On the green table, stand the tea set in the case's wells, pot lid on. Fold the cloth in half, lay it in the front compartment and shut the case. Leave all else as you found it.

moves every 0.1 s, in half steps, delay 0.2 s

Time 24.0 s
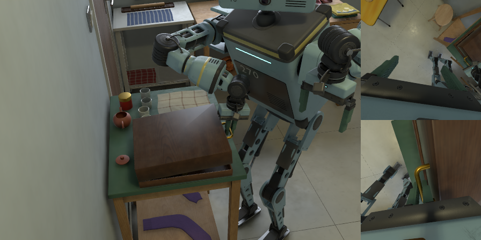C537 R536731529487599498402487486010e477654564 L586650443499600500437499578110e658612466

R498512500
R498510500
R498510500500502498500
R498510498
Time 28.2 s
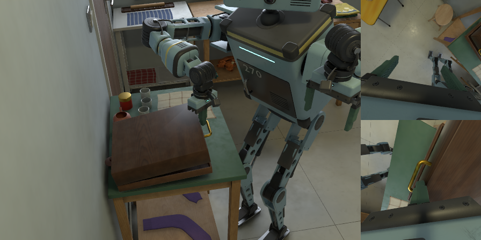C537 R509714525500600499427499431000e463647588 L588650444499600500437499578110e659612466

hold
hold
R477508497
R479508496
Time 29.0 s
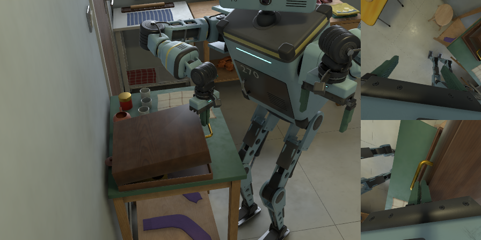C537 R512714526500600499425499433005e463647586 L586650444499600500437499578110e658612466

hold
R489504498
R491504498
R493504497
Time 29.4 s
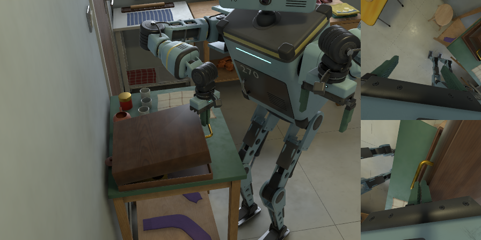C537 R512714526499600499425499434006e463647585 L586650444499600500437499578110e658612466

R496502499499504504500
R504502499497508505500
R510500500497516507512
R513496501496526511500
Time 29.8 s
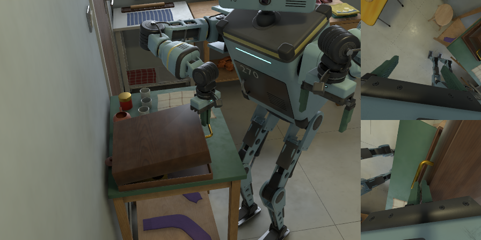C537 R513714526497600498422496437008e464647585 L586650443499600500437499578110e658612466

R510492498495534513500e514476481
R505492497493536514500e520472477
R508496498493536514500e519482475
R507498496495534513500e521484473
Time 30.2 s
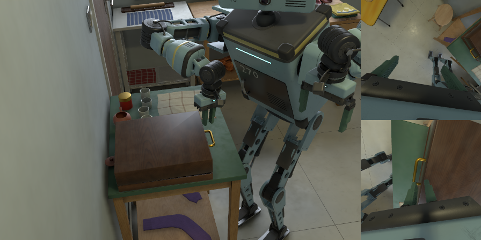C537 R515713526489599496412488455019e467642581 L586650443499600500437499578110e658612466

R507498494495534513500e522488471
R507496492493536514500e521488473
R507498494494530511500
R503500497497516507500
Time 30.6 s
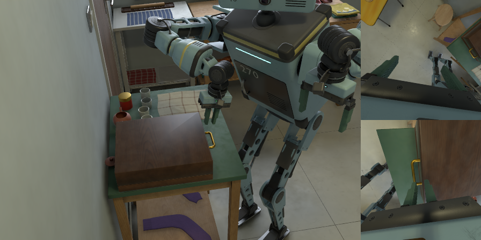C537 R516712525478597496405477480019e471639575 L586650443499600500437499578110e658612466

hold
hold
R506522501501500496500
R513546501502500489500
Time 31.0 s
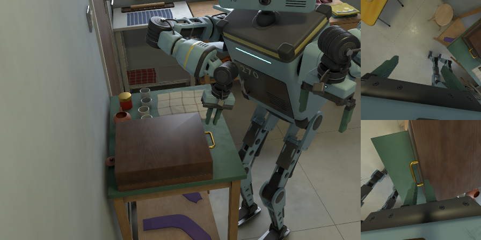C537 R517713524475597496404475488019e472639573 L586650444499600500437499578110e658612466

R513570501502500489500
R506578501500500492500
R502572500501500494500
R496556499
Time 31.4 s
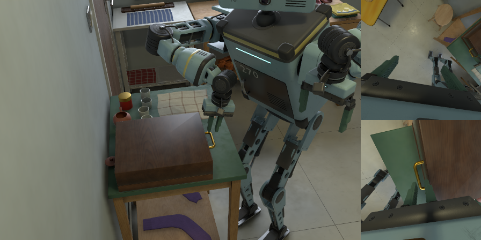C537 R519726525481598498403481487019e471648571 L586650443499600500437499578110e658612466

R494542499
R494532499
hold
R498504500
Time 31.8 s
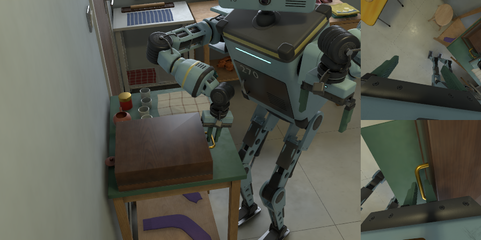C537 R518736524482598498402482487019e471655571 L586650443499600500437499578110e658612466

R500500500
R500500500500500500487
hold
hold
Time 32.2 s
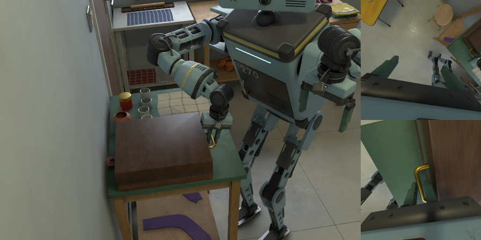C537 R518736524482598498402482487014e471655571 L586650444499600500437499578110e658612466

hold
R502500500
R511500502e507494492
R522500506500500500504
R537500509
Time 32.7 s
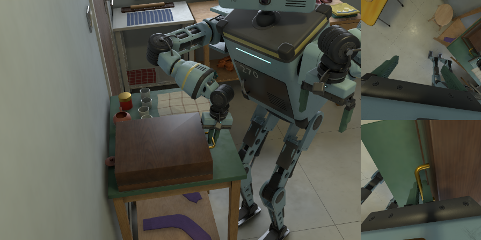C537 R518736524482598498403482487010e471655571 L586650444499600500437499578110e658612466

R548500512
R554500513
R552500513500502498490
R552500513500502498504
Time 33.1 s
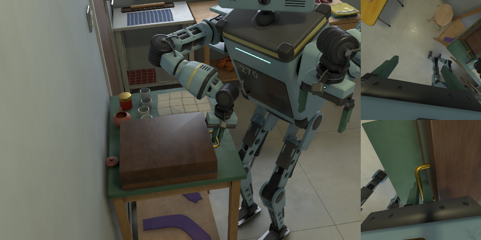C537 R525736526481598498403481487010e474655567 L586650443499600500437499578110e658612466

R550500514
R545500511
R541500512501500496500
R537500511
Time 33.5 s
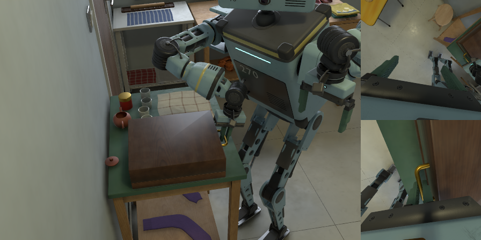C537 R532736527481598497403480487010e478656563 L586650443499600500437499578110e658612466

R530500508
hold
hold
hold
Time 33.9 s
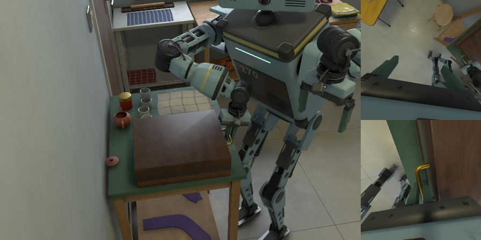C537 R536736528481598497403481487010e480657561 L586650443499600500437499578110e658612466

hold
R502500502
R498500500500500498510
R498500498500500500509
hold
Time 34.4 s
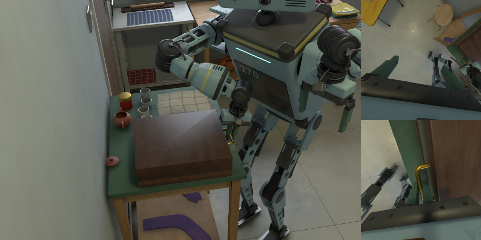C537 R536736528482598497403482487010e480657561 L586650443499600500437499578110e658612466

hold
R500498500
R502486502
R504470501
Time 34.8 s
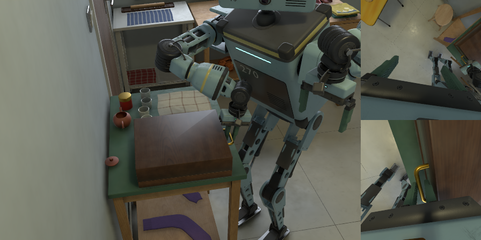C537 R536736528482598497403482487019e480657561 L586650443499600500437499578110e658612466

R508456500
R509450502e502466500
R509448502e500464502
R509454502e502472502
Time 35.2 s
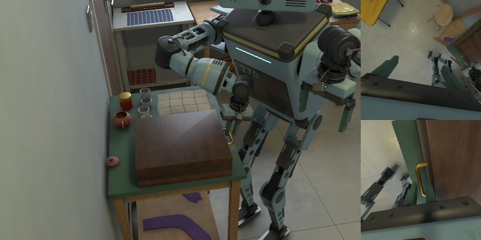C537 R537728529482598497403482487019e480652561 L586650443499600500437499578110e658612466

R506472499e504482499
R502492500
hold
hold
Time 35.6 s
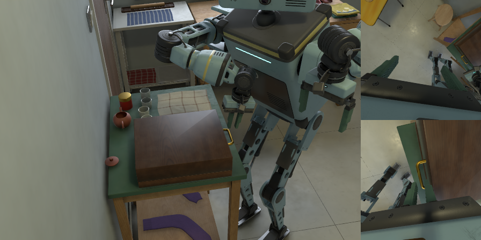C537 R538721529482598497403482487019e480648561 L586650443499600500437499578110e658612466

R489476498504490499500
R474454495506478501515
R447456493507470503500
R423474492507466503500
R406490489509464502500
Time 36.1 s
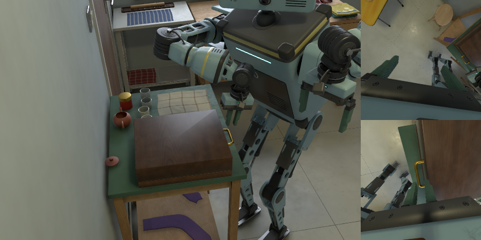C537 R533714528481598498406482473033e477644566 L586650443499600500437499578110e658612466

R397498487509464504500
R393500486509464504500
R393500486509464502500
R393500486507466503500e474494551
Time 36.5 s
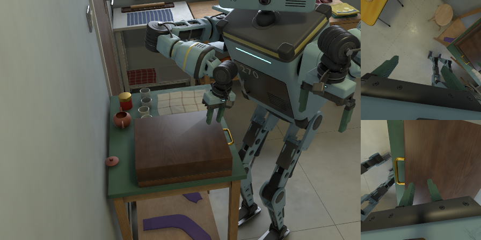C537 R511713526479598499417482448034e467643579 L586650443499600500437499578110e658612466

R395500486507466505500e477496546
R395498486507464505500e482502539
R393502486509464502500e483506536
R392500484509464502500
